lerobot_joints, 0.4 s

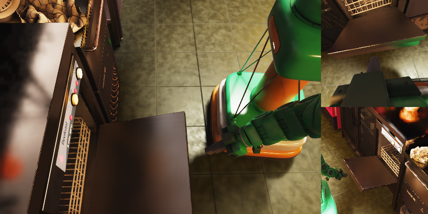R joints -76 24 -2 34 49 -20 36, 353 396 569, 71 16 -68, 15 -99 -8, 0. Camera 511 702 1399, 3 -49 -87, -100 -9 1
{"j1.pos": -75.9, "j2.pos": 24.3, "j3.pos": -2.0, "j4.pos": 33.7, "j5.pos": 48.7, "j6.pos": -20.4, "j7.pos": 36.1, "grip.pos": 0}

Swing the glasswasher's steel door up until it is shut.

{"j1.pos": -83.1, "j2.pos": 29.5, "j3.pos": 0.6, "j4.pos": 29.1, "j5.pos": 60.2, "j6.pos": -22.2, "j7.pos": 28.7, "grip.pos": 0}
